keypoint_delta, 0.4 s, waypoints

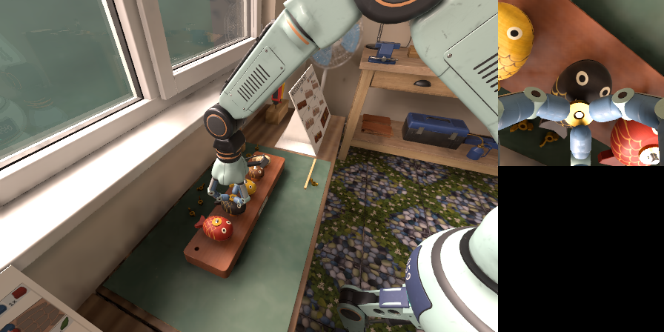R -50 477 446, 1 100 0, -31 0 -95, 19, tips 0 -19 132, 14 8 132, -14 8 132. Base. Camera 592, -1 63 78, 100 1 0

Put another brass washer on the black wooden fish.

R500507500499500496502500504t500500499i500500500m500500500
